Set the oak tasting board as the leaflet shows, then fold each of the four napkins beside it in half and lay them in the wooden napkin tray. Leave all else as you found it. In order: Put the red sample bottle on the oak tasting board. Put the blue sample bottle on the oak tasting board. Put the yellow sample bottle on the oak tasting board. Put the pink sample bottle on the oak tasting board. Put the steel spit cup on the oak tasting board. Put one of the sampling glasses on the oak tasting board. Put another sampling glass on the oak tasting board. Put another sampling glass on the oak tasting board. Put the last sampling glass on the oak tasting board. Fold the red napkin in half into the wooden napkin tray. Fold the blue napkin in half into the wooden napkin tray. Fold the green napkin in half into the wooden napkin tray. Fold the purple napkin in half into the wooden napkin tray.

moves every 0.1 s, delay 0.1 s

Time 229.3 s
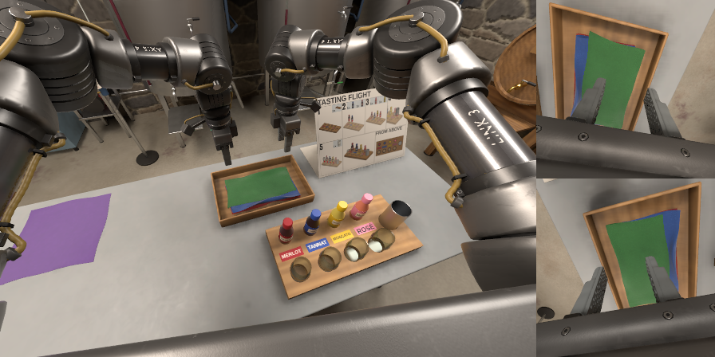C550 R512612380500600501530501405050e554528336 L465612365500600500470500595050e427524319

hold
hold
hold
B496500500
B486500500
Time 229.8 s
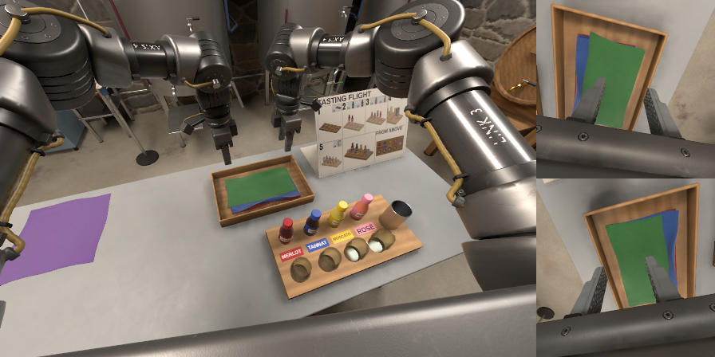C550 R512612380500600500530500405050e554528336 L465612365500600500470500595050e427524319

B470500500
B456500500
B446500500
B441500500
B439500500
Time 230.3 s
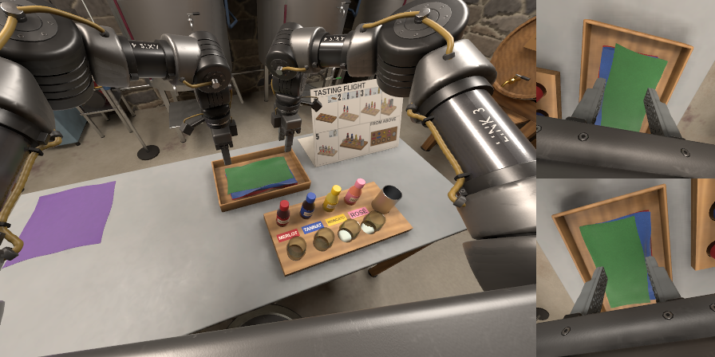C551 R513612378500600500530500405050e554527336 L465612363500600500470500595050e426523320

B445500500
B455500500
B470500500
B486500500
B497500505
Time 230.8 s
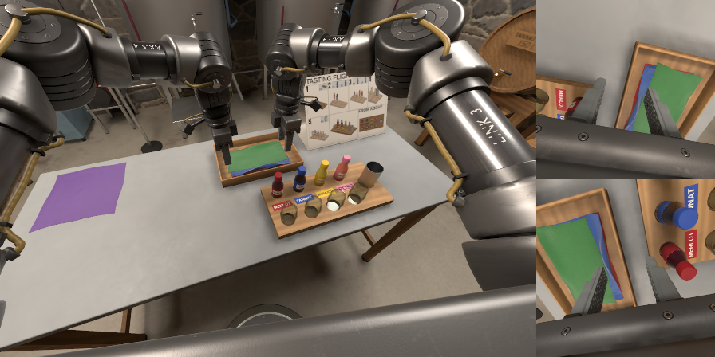C550 R512612380500600501530501405050e554528337 L465612365500600500470500595050e427524320

B501500514
B501500526
R497499499500499500500 L498500499 B500500538
B500500548
R497499499 B500500557
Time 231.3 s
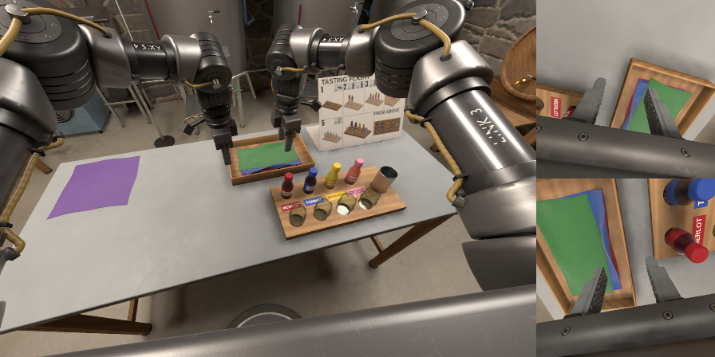C550 R512612380500600500531500405050e555528335 L465612364500600500470500595050e428524320

R498500500 L498500500 B500500566
B500500572
L499500500500499500500 B500500577
B500500581
L500499498 B500500585
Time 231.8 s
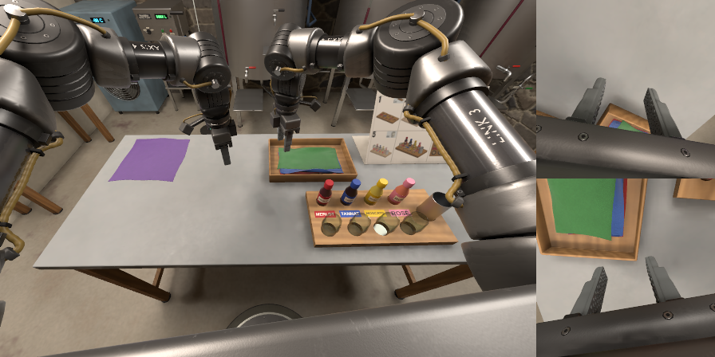C550 R512612380500600500531500405050e556528334 L465612365500600500469500595050e430524321

B500500584
B500500584
L500500500 B500500581
B500500575
B500500570
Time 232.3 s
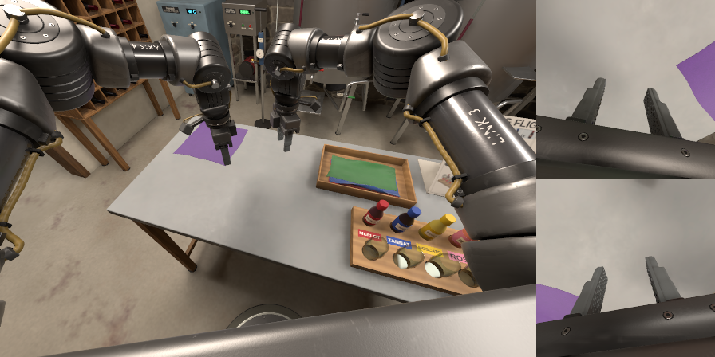C550 R512612380500600500531500405050e553528336 L465612365500600500469500595050e427524319

B500500561
B500500553
L502499500 B500500542
R502500500 B500500532
B500500522
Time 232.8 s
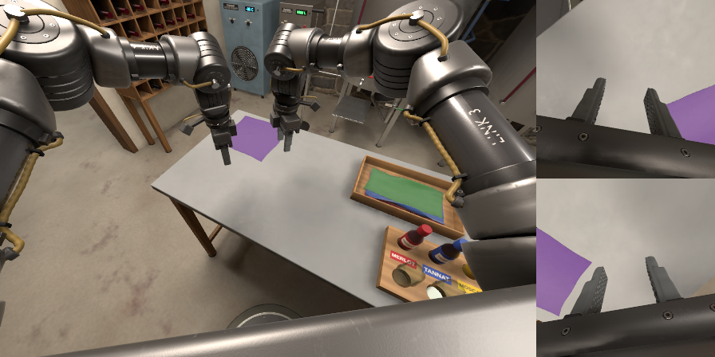C550 R512612380500600500531500405050e555528335 L465612365500600500469500595050e428524320

L502500500
R502500500 L502500500500501500500 B505500499
B515500493
B527500488
B538499483
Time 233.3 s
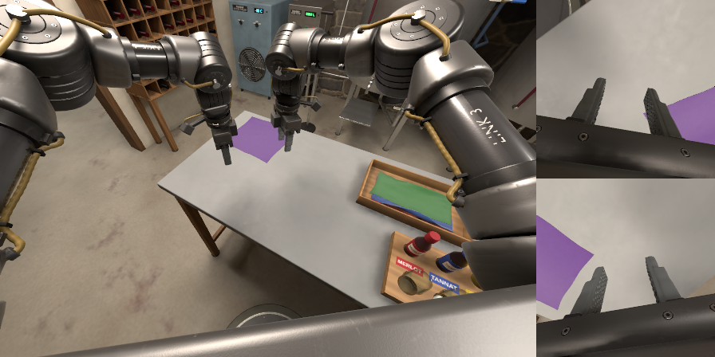C550 R512611381500600501531501405050e553528336 L465611365500600501470499595050e426524319

B548499478
R501502503 L501502504 B555499476
B561499475
B563498472
B564498471
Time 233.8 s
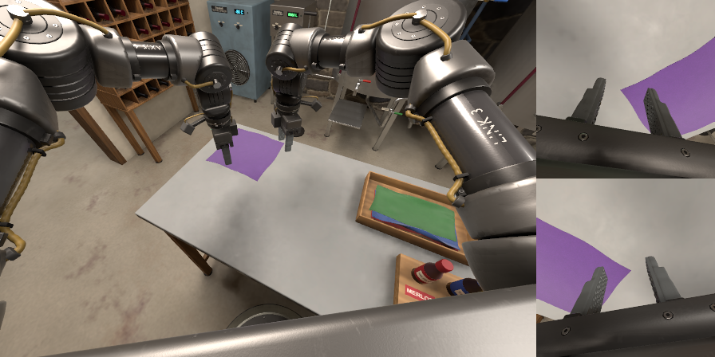C550 R513612380500600500531500405050e553528333 L466612365500600500470500595050e427524315

B563498473
B559499476
B554499478
B545499480
B535499484
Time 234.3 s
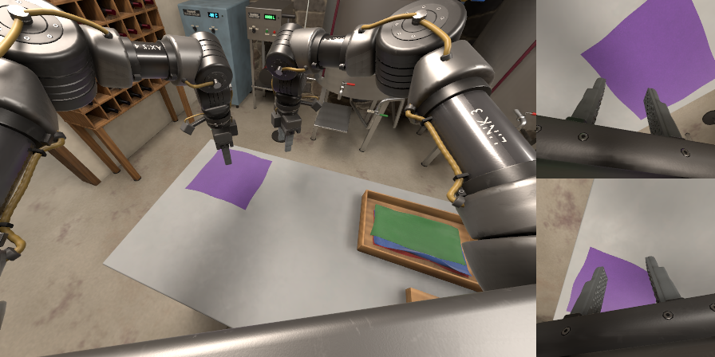C550 R513612380500600500531500405050e554528333 L466612365500600500470500595050e427524316

R500498497 L500498496 B524500489
B512500496
hold
hold
hold
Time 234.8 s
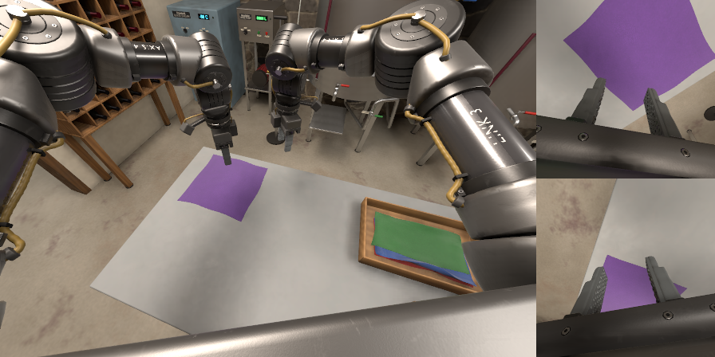C550 R512612380500600500531500405050e554528336 L465612365500600500470500595050e427524319

R501500500
hold
hold
hold
hold
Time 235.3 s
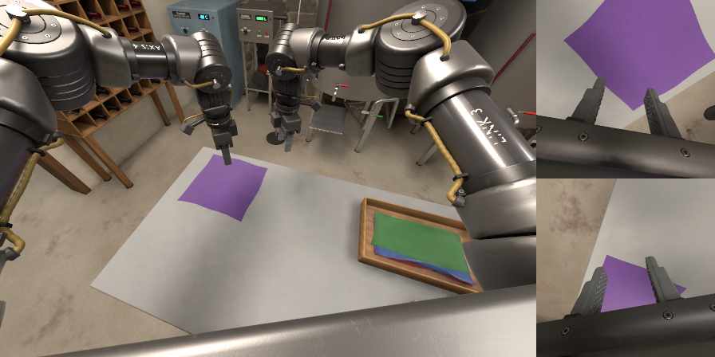C550 R512612380500600500531500405050e554528336 L465612365500600500470500595050e427524319

R498501498500501500500 L498501500500501500500
R497504498500503500500 L495504502500503500500
R493507496500505500500 L490507505500505500500
R490510494500507500500e494501500 L485510506500507500500
R485513490500510500500e491503500 L480513508500510500500
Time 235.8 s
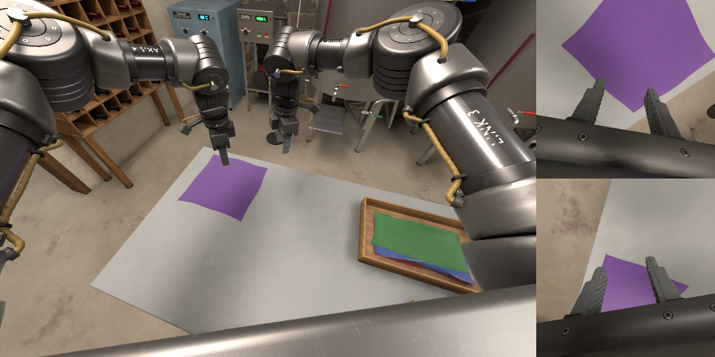C550 R510614379500600500527500404050e553529336 L463614366500600500474500597050e426524319

R482515488500513500500 L477516509500512500500
R479518487500514500500 L475518510500514500500
R478519487500514500500 L475518511500514500500
R477519487500514500500 L475518512500514500500
R476518487500515500500 L475519512500514500500e493517503
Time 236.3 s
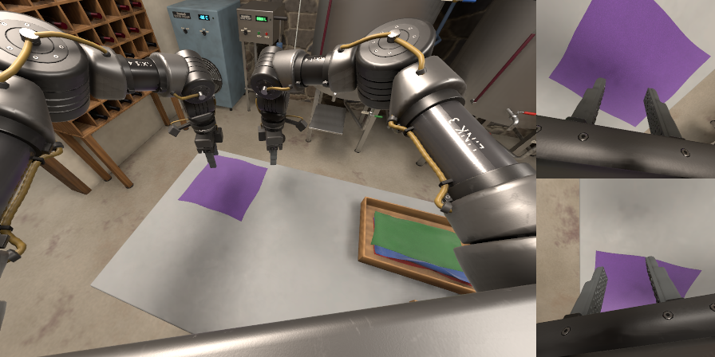C550 R501622373500600500505500400050e548533336 L451622371500600500495500600050e422529320

R476518486500515500500 L476519511501514500500e493518503
R475519486500515500500 L477519511501515500500e494519503
R474519487500514500500 L478518511501515500500e497519503
R475519487500513500500 L480518511500514500500e498522503
R477519489500512501500 L482519510500512500500e499523503
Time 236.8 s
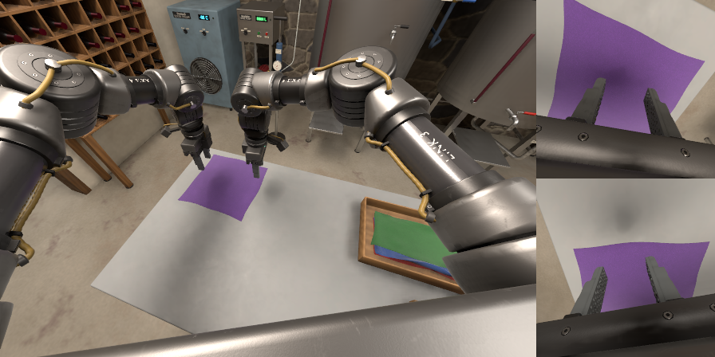C550 R489631366501600500480500402050e539542336 L440631376500600500520500598050e419537321

R480519490500511501500 L485519508500510500500e502523502
R485520493500508500500 L490520506501508501500e501522502
R490521495500505500500 L494521504501505501500e502519503
R495521497 L497521502500503500500
R498520499500501500500 L498521501
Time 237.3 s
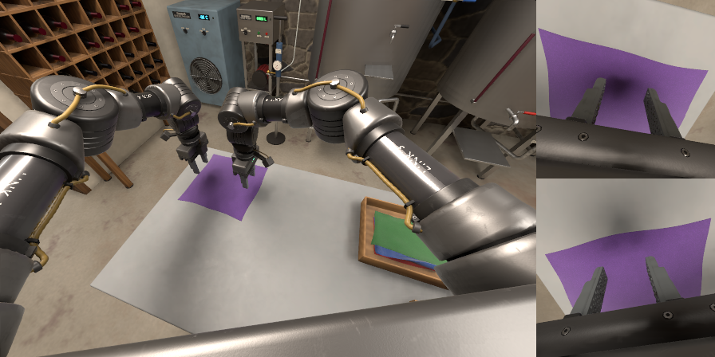C550 R481641363500600500466500406050e531550334 L434641379500600500534500594050e420548322

R500521500 L500521500
R500520500 L500520500
R501518500 L500517500
R500513500 L500513500e504515501
R500509500 L501509500
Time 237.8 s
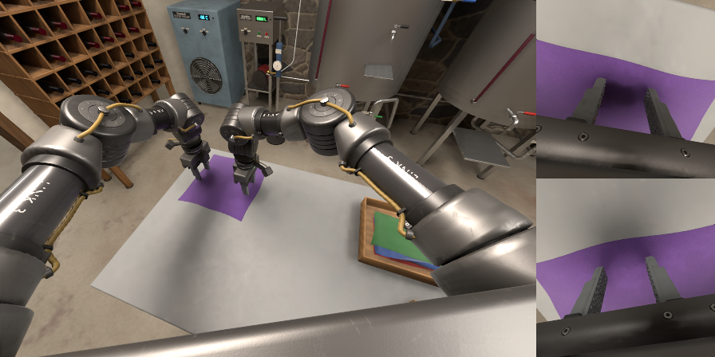C550 R481651362500600500466500406050e529557333 L434651380500600500534500594050e422556323

R500506500 L501506500
L500503500
hold
hold
hold
hold
